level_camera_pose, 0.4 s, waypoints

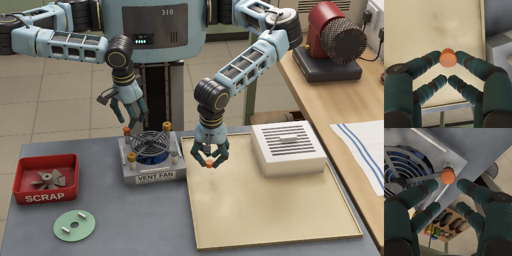R -169 859 1167, 6 100 6, -72 0 70, 23, tips 18 -20 131, 19 19 131, -19 19 131, -19 -19 131. L 54 912 1056, 1 100 8, -99 0 16, 13, tips 19 15 131, 19 -15 131, -19 -9 129, -19 8 128. Base. Camera 977, 0 61 79, 100 0 0
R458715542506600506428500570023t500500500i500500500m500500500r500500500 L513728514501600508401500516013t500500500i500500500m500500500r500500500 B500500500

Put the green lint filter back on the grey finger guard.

R452715525508600504445501584074t500475500i500526500m500526500r500474500 L499711519501600509401500516000t500496499i500507498r500501500
